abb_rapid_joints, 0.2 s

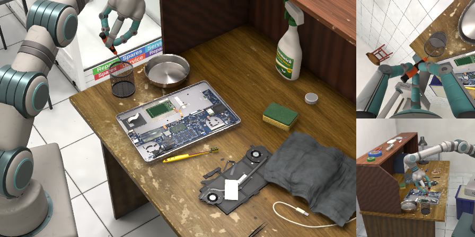R joints -52 46 8 45 22 100 108, 374 520 220, -49 -2 -87, 50 -83 -26, 19, tips 0 -18 178, 16 10 178, -18 11 178. Camera 194 -957 1361, 18 68 -71, 96 -28 -3
MoveAbsJ [-51.9,46.1,8.4,45.0,22.3,100.0,107.6], vmax, fine, tool0;
g_MoveTo 19.2;
Set_thumb [0.0,-18.5,177.7];
Set_index [16.0,9.8,177.6];
Set_middle [-18.1,10.6,178.1];

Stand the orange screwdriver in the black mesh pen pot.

MoveAbsJ [-51.4,46.8,10.2,46.4,23.1,96.3,104.6], vmax, fine, tool0;
g_MoveTo 3.8;
Set_thumb [-1.0,-6.5,171.7];
Set_index [6.2,5.5,171.6];
Set_middle [-3.9,-3.4,168.3];
